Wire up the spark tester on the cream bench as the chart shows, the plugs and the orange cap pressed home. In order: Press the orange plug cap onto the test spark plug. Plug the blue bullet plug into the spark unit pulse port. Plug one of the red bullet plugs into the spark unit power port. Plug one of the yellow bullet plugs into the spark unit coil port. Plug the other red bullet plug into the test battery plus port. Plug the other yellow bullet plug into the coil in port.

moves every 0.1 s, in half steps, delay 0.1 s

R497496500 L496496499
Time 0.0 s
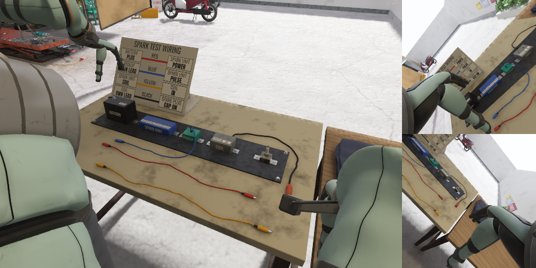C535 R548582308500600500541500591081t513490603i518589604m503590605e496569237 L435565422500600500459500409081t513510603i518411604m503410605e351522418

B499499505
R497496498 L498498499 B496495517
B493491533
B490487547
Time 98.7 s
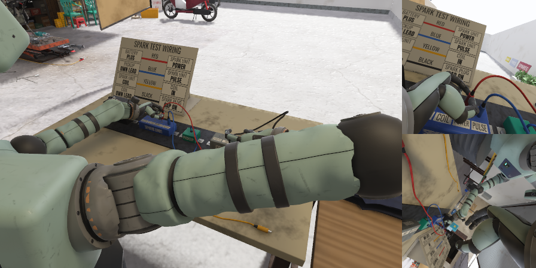C535 R527597392472526593404500471036t512515604i518564605m503564605e545541301 L465625463588548498498500400002t515472590i516453591m506462553e382606380

L495506496e500494503
L497504498
L495502496
L492500494t501488495i503512492
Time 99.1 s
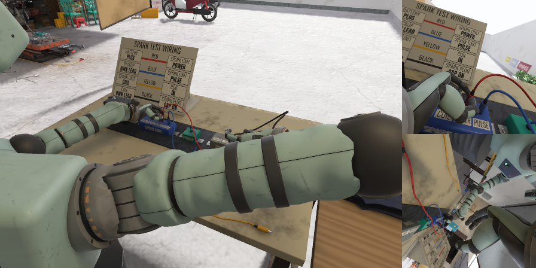C535 R527597392472526593404500471036t512515604i518564605m503564605e545541301 L464627463588548498498500400002t516472590i516453591m506462553e381605381

L489498494t501486494i503514490
L491498495t501484492i504516488
Lt502482491i504518486
Lt503481489i505519484
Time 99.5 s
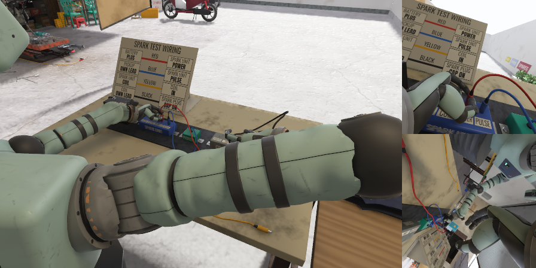C535 R527597392472526593404500471036t512515604i518564605m503564605e546541301 L463627463588548498498500400001t515472590i516453592m506462553e380606381

L495498496t503480488i505520483
hold
hold
L495502496
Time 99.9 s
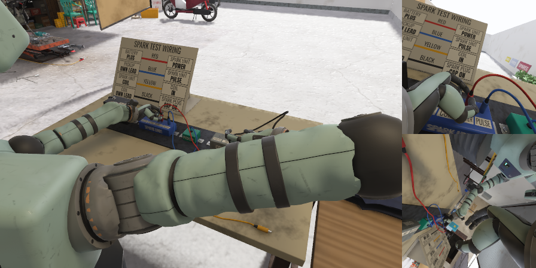C535 R527597392472526593404500471036t512515604i518564605m503564605e545541301 L463627463588548498498500400001t515471590i516453592m506462553e380606381

L496506495
L496510495
L495514494
L496514495
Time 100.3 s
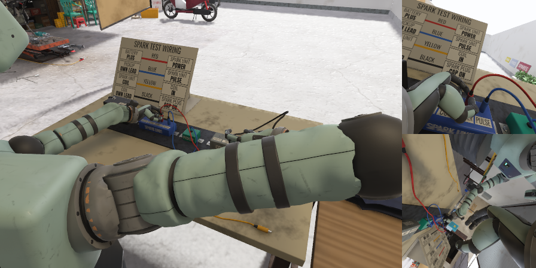C535 R527597392472526593404500471036t512515604i518564605m503564605e546541301 L463628462588548498498500400001t515471590i516453591m506462553e380606380

L495516496
L495518496t501482491
L495518496
L495514496
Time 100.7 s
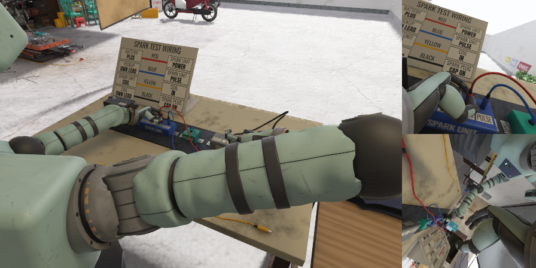C535 R527597392472526593404500471036t512515604i518564605m503564605e546541301 L464629462588547498498500400000t516470588i516453591m506462553e381606380

Lt501481489i504519485
hold
hold
L494506498t501487493i503515490
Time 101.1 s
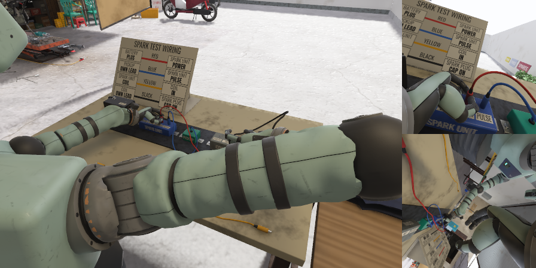C535 R527597392472526593404500471036t512515604i518564605m503564605e546541301 L464630462588548498498500400000t517470588i516453591m506462553e381606380

L494502498t500496499i501505498
L494498498t500501500i500499500
L495496496t500501500
L495496496t499501500i499499500
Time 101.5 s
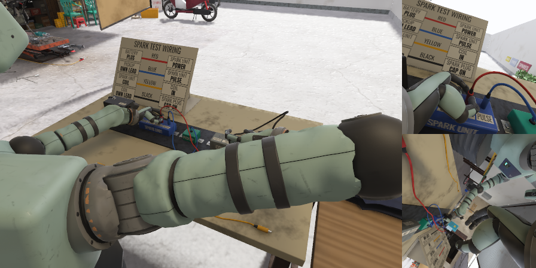C535 R527597392472526593404500471036t512515604i518564605m503564605e546541301 L463630462588548498498500400002t517471589i516452592m506462553e381606380

L494494495t499502499i499499499
L481482495t498506501i499492499m500501502
L465466496t498510502i499488499m500501505
L448452495t498508502i499490500m500502506
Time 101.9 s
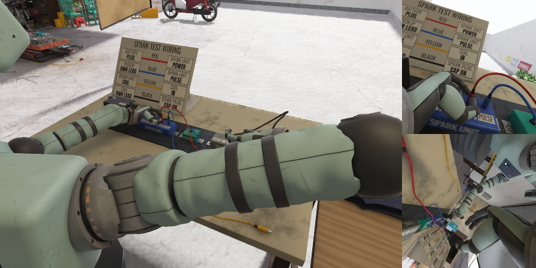C535 R527597392472526592404500471036t512515604i518564605m503564605e545541301 L462629462588548498498500400006t516474589i515449591m506462553e378608380

L439440491t498503500i499496500m500501506e437508507
L440428476t499500500m499500505e425504508
L445422460e430506502
L455420447
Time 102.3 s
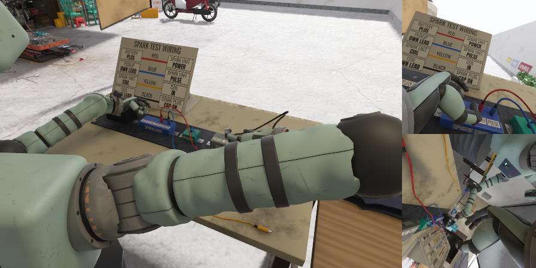C535 R527597392472526592404500471036t512515604i518564605m503564605e545541301 L448614459588548499499500400017t514481590i514440591m505464561e361611381

L464420439
L469422438m500500501
L472426438
L476432443
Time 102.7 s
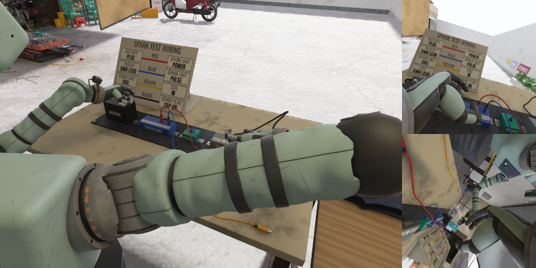C535 R527597392472526593404500471036t512515604i518564605m503564605e546541301 L441599448588548499499500400017t514481590i514440591m505464562e353612380

L477440452
L481452460
L486462469
L492476481
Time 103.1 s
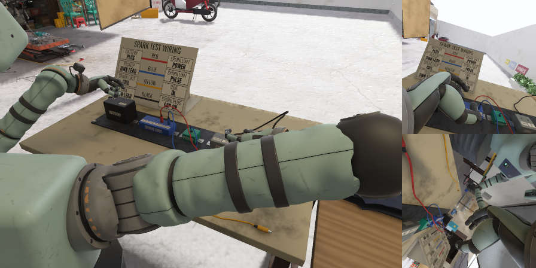C535 R527597392472526593404500471036t512515604i518564605m503564605e546541301 L435586437588548499499500400017t514481590i514440591m505464563e347610381

hold
hold
hold
L501496496502502501500
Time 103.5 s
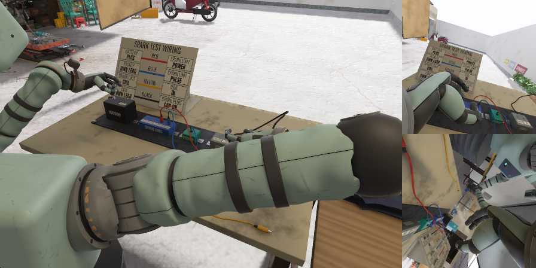C535 R527597392472526593404500471036t512515604i518564605m503564605e546541301 L435584436588548498498500400017t514481590i514440591m505464563e346609381

L516498479502506507500
L540506455504514521500e508472519
L562518429508524536500e510448530
L568532409511530549500e518430536
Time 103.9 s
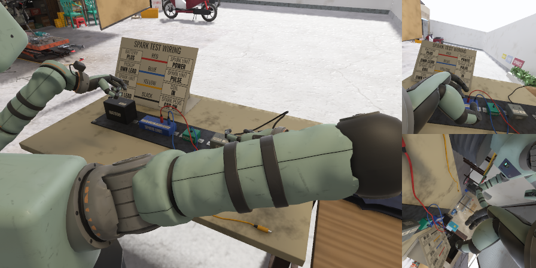C535 R527597392472526593404500471036t512515604i518564605m503564605e545541301 L441586429581558493490502401017t514481590i514440591m505464563e347606383

L556552394515532562500e522416537
L527572397520532576500e523402536
L489584416524528584500e525392530
L452584441528522588500e524386521
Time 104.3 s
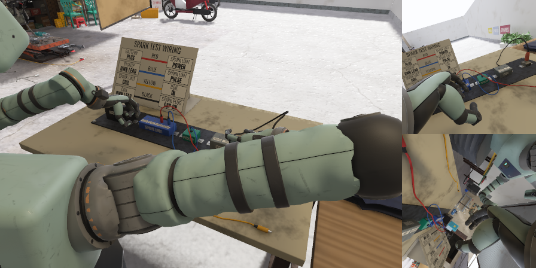C535 R527597392472526593404500471036t512515604i518564605m503564605e545541301 L450601407540591489466504406017t514481590i514440591m505464563e352589391

L422572470530514586500e521388511
L404552494529506580500e519396505
L399530510529502570500e517408498
L408512518523500558500e515426494
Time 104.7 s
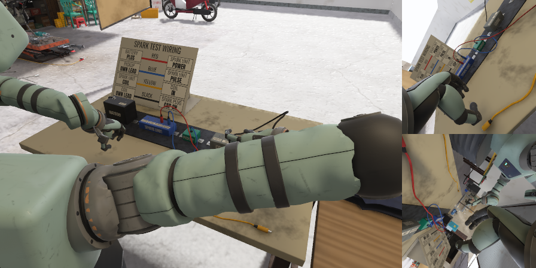C535 R527597392472526593404500471036t512515604i518564605m503564605e546541301 L430617403480597511456501410017t514481590i514440591m505464563e356565393

L429500516517498543500e510444493
L458496508509498525500
L483494502503498510500
hold
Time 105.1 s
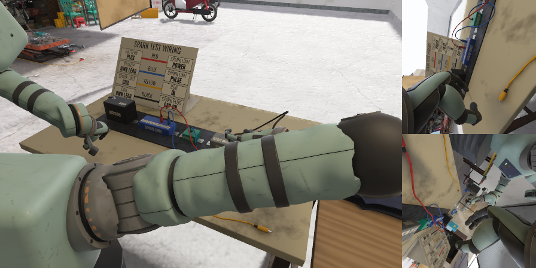C535 R527597392472526593404500471036t512515604i518564605m503564605e546541301 L417617406455587521457500410017t514481590i514440591m505464563e357553392

hold
hold
hold
L498524496
L498552496
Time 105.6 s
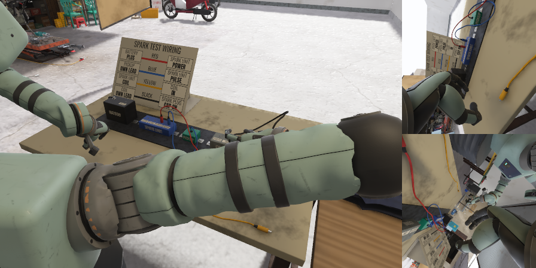C535 R527597392472526593404500471036t512515604i518564605m503564605e546541301 L417617406455587521457500410017t514481590i514440591m505464563e358553392

L498560499503500500500
L498558499
L497546498
L498532496
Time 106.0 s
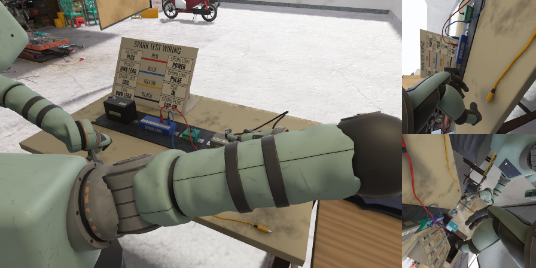C535 R527597392472526592404500471036t512515604i518564605m503564605e546541301 L417630406454586522457500410017t514481590i514440591m505464563e360562393

L498516496
hold
hold
hold
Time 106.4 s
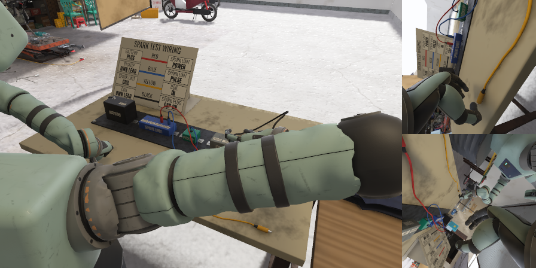C535 R527597392472526593404500471036t512515604i518564605m503564605e546541301 L417635406455586522457500410017t514481590i514440591m505464563e360565393

L498516499
L498534499
L497530498
L496520499
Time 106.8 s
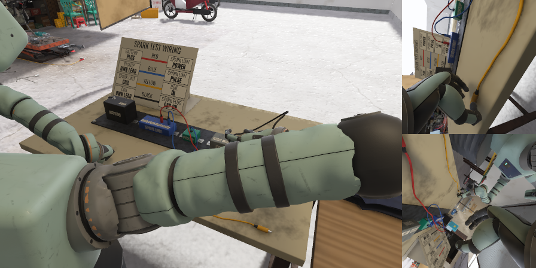C535 R527597392472526593404500471036t512515604i518564605m503564605e546541301 L417640406455586522457500410017t514481590i514440591m505464563e361569393

L498510499
hold
hold
hold
Lt501495500i500504500
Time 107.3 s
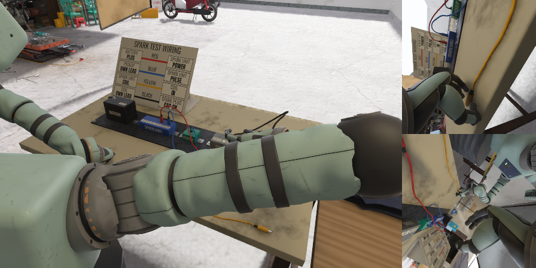C535 R527597392472526593404500471036t512515604i518564605m503564605e546541301 L417642406455586522457501410016t513481590i514440591m505464563e361571393

hold
Li500504500
Li501504500
Li501504501
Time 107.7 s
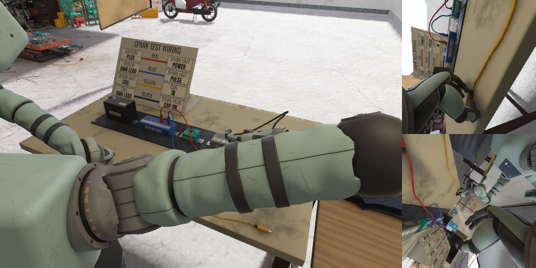C535 R527597392472526593404500471036t512515604i518564605m503564605e546541301 L417642406455586522457501410011t514477590i514443591m505464563e361571393

Li501504501
Lt501498501i500504501
Lt500497500i500505500
Li500505500
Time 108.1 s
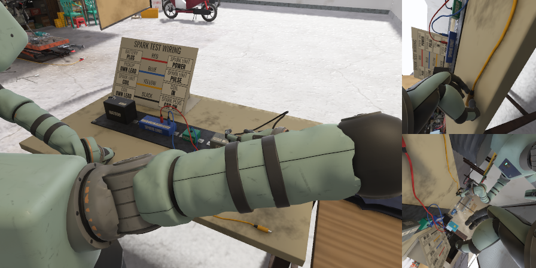C535 R527597392472526593404500471036t512515604i518564605m503564605e546541301 L417642406455586522457501410006t514475591i515448591m505464562e361571393

Lt501497500i501505500
Li501504500
Lt500501500i500501500
Lt501494497i501507497m500500499
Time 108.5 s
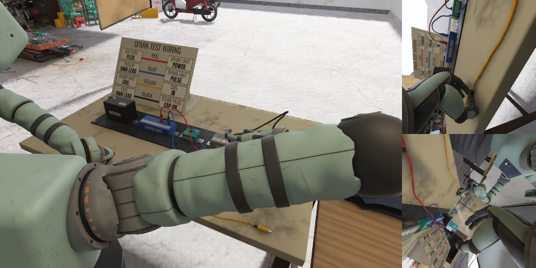C535 R527597392472526593404500471036t512515604i518564605m503564605e546541301 L417642406455586522457501410003t514473591i516451591m505464562e361571393

Lt502486492i503514491m500500497
Lt503480488i504518487
Lm500500497
Lt503479487i504519487m500500497
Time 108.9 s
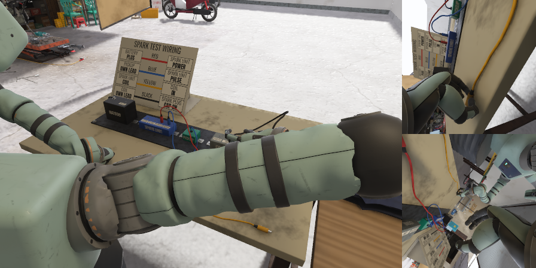C535 R527597392472526593404500471036t512515604i518564605m503564605e546541301 L417642406455586522457501410002t514472590i516452591m505464560e361571393

hold
Lm500500497
hold
hold
L497480498500500497500i504520486m500500498
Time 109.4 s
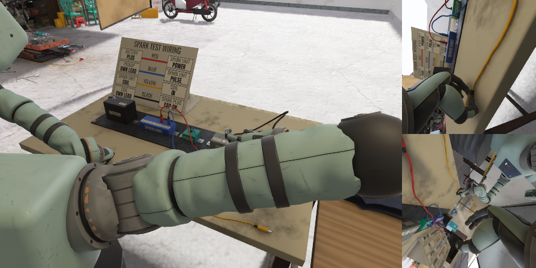C535 R527597392472526593404500471036t512515604i518564605m503564605e546541301 L417642406455586522457501410001t515472590i516452591m505464556e361571393

L497458498499498494500
L497434500497496490500t502483489i503517488m500500498
L501420506498494486500t502487492i503513491m500500498
L508430519500492477500t501489494i502510493m500499498
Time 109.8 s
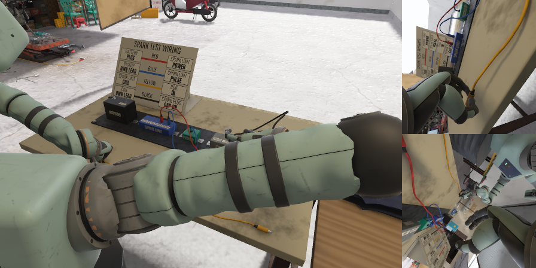C535 R527597392472526593404500471036t512515604i518564605m503564605e546541301 L417631407460589520459502409001t515472590i516453592m505464554e356562393

L516446535498490470500t502488493i503512492
L520462543497488468500t501490495i502510494m500499499
L520474546498488466500
L522482547498490466500t502488494i503512492
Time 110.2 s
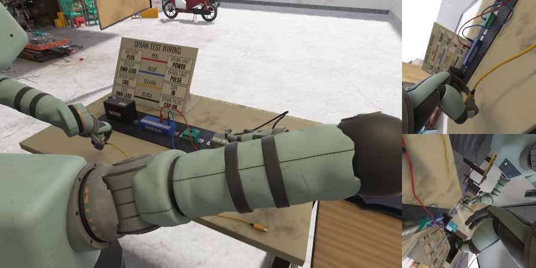C535 R527597392472526593404500471036t512515604i518564605m503564605e546541301 L422621415479597516468508406001t515472590i516453592m505462552e350562393

L523486546498490466500t502486492i502514490m500500501
L523488546498490466500t503484491i503516488
L522490547498490466500t503481489i504517487
L522490547498488466500t503480487i504519485
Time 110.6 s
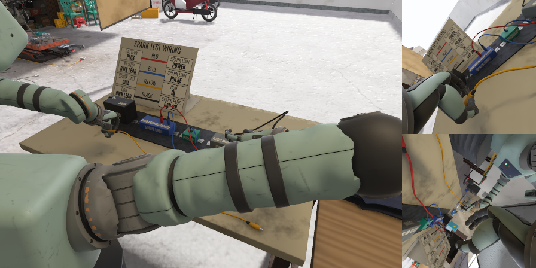C535 R527597392472526593404500471036t512515604i518564605m503564605e546541301 L427619424500599513477512403001t514471590i515453591m505462553e347566393

L522490547498488466500t503480488
L523490546498490466500i504519485
L525490547498490466500
L525492547498488466500
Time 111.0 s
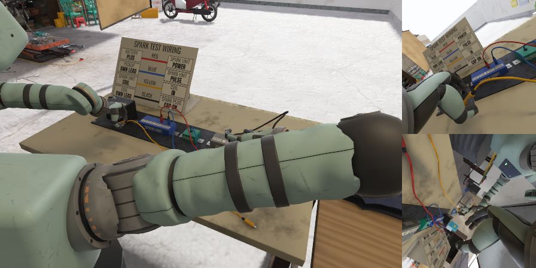C535 R527597392472526593404500471036t512515604i518564605m503564605e546541301 L434617435524596511489514402001t514471590i516453591m505462553e347572392

L523492546498488466500
L524492544500488464500
L523492546500488464500
L523492546498490466500
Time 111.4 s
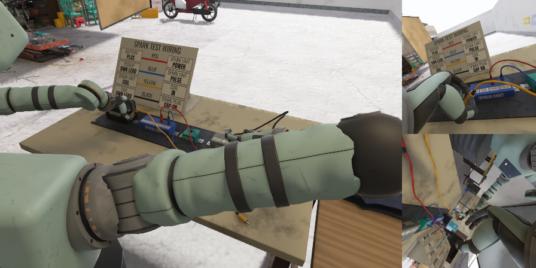C535 R527597392472526593404500471036t512515604i518564605m503564605e546541301 L440615446547588512502513401000t514471590i516453591m505462553e349578392

L524492544498488466500
L525496542498488466500
L527498544498488466500e535526497
L525504542498488466500e541526496
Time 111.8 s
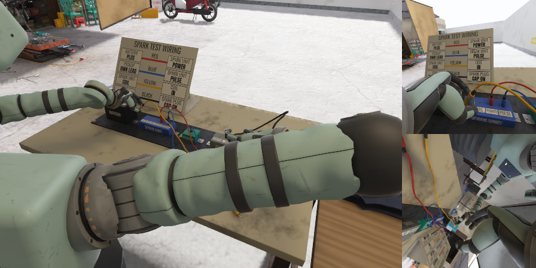C535 R527597392472526593404500471036t512515604i518564605m503564605e546541301 L447613457566573515513509401000t514471589i516453591m505462553e354585392

L526512538500488467500e543534493
L523528526499490472500
L517540513499494479500
L512538504501496486500
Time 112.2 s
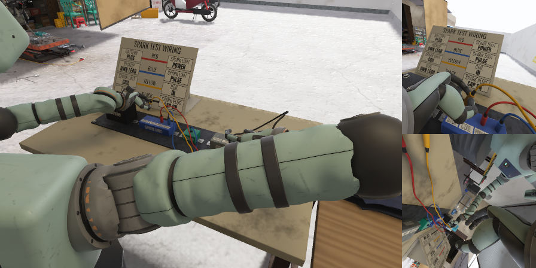C535 R527597392472526593404500471036t512515604i518564605m503564605e545541301 L453616466580556520523502403000t514471590i516453591m505462553e363591390

L507528498500496490500
L502514497t504482490i504517486
Lt504486493i503514490m500499499
Lt503491496i502510493m500499498
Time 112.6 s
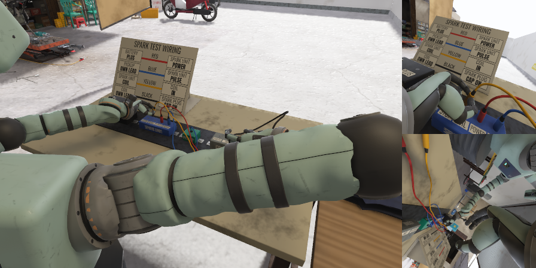C535 R527597392472526593404500471036t512515604i518564605m503564605e545541301 L455623467584550522525500403000t514471590i516453591m505462553e366597388

Lt503492497i502509494m500500499
hold
hold
hold
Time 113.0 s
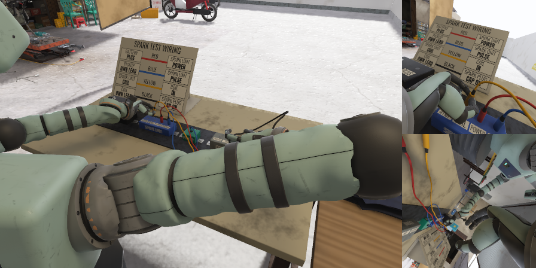C535 R527597392472526593404500471036t512515604i518564605m503564605e545541301 L455623467584550522525500403002t515472590i516453591m505462552e366597388

hold
hold
L500498497
L503502500502500497500
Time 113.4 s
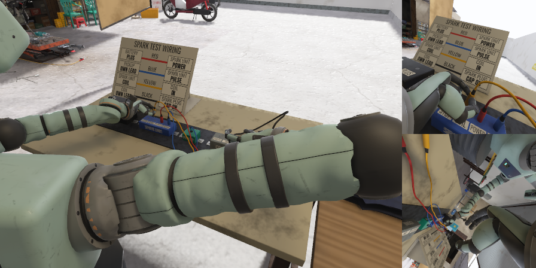C535 R527597392472526593404500471036t512515604i518564605m503564605e545541301 L455623467584550522525500403002t515472590i516453591m505462552e366597388

L504506501502500494500
L503508500
L500506497
L498506496
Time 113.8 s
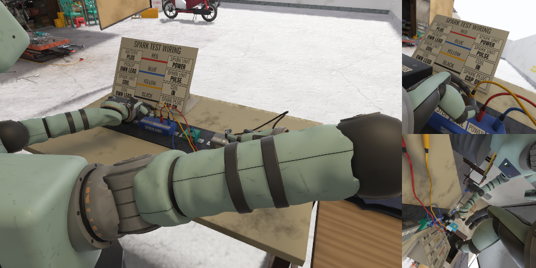C535 R527597392472526593404500471036t512515604i518564605m503564605e545541301 L456625467585548522525500403002t515472590i516453591m505462552e368599387

L497508498
L497506498
L498504496
L498502496
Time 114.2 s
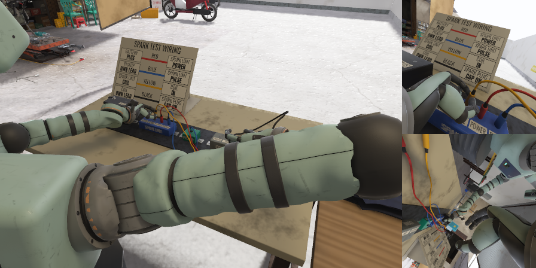C535 R527597392472526593404500471036t512515604i518564605m503564605e545541301 L456627467585548522525500403002t515472590i516453591m505462552e369600386

L495500496t501489495i502510493m500500501
L494498495t501487494i502512492
L494498495t501485492i503514490
L494498495t502483491i504516488
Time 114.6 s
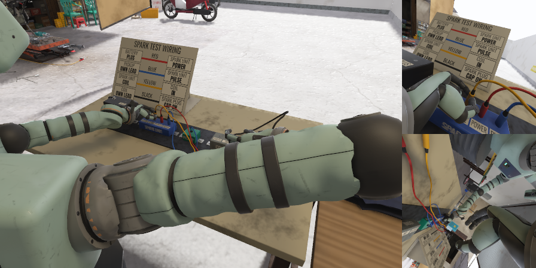C535 R527597392472526593404500471036t512515604i518564605m503564605e545541301 L456627467585548522525500403002t515472590i515453591m505462552e368600386

L492498497t502481489i504517486
Lt503480488i505519485
hold
hold
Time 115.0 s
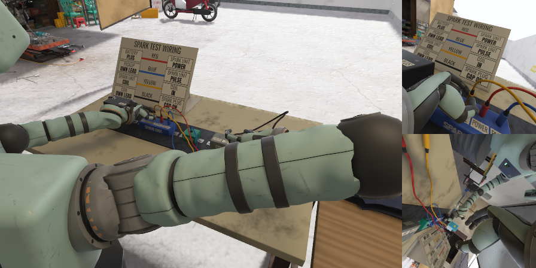C535 R527597392472526593404500471036t512515604i518564605m503564605e545541301 L456627467585548522525500403002t515472590i516453591m505462553e368600386

hold
L496504495
L495508494
L496510495
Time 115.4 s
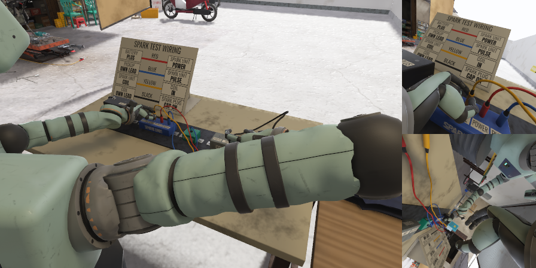C535 R527597392472526593404500471036t512515604i518564605m503564605e545541301 L456628467585548522525500403001t515471590i515453591m505462553e368601386

L495512496
L495510496
hold
Lt501482490i505520484
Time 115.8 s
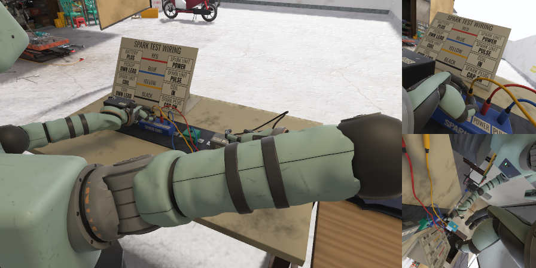C535 R527597392472526593404500471036t512515604i518564605m503564605e545541301 L455629466585548522525501403000t516470589i515452592m505462553e368601386

hold
hold
L498506496
L501506496
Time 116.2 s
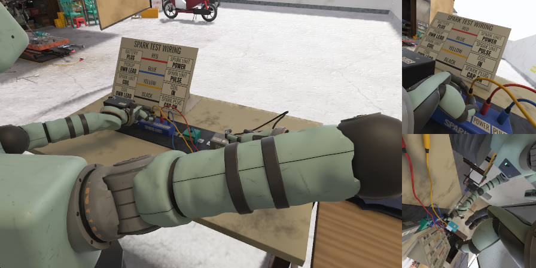C535 R527597392472526593404500471036t512515604i518564605m503564605e545541301 L455629466585548522525500403000t516470589i516452592m505462553e368601386

hold
hold
L498506496
hold
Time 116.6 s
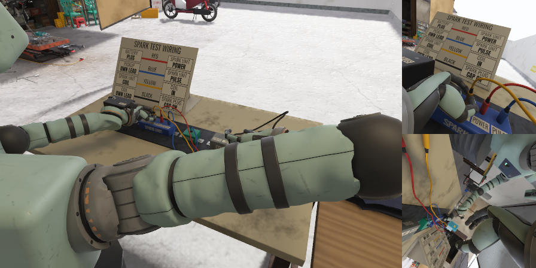C535 R527597392472526593404500471036t512515604i518564605m503564605e545541301 L456629466585548522525500403000t516470589i516452592m505462553e368601386

hold
hold
L498510496t501483491i505520483
L498514496
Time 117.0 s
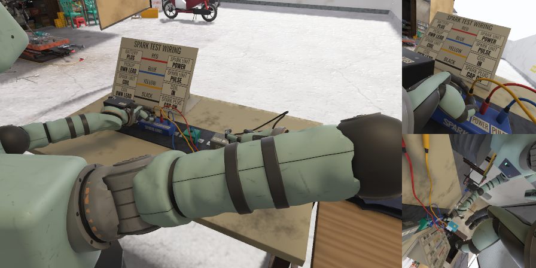C535 R527597392472526593404500471036t512515604i518564605m503564605e545541301 L456629466585548522525500403000t516470589i516452592m505462553e369601386

L498518496
L497516498
Lt502482489i504519486
hold
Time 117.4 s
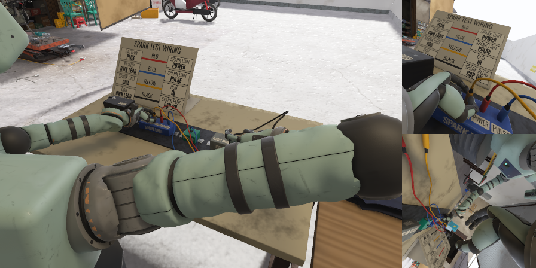C535 R527596392472526593404500471036t512515604i518564605m503564605e545541301 L456630466585548522525500403000t516470588i516453591m505462553e369602385

hold
hold
hold
Lt501484492
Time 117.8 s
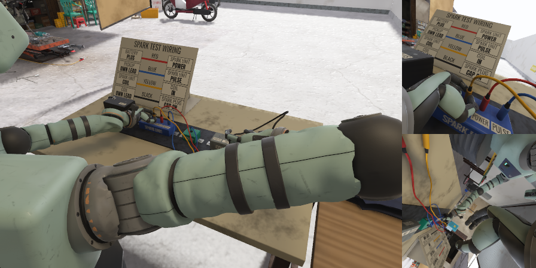C535 R527597392472526593404500471036t512515604i518564605m503564605e546541301 L457631466585548522525500403000t517468587i516452591m505462553e370602385

hold
Lt501484492i504517487
Lt501484491i504517488
Lt501483490
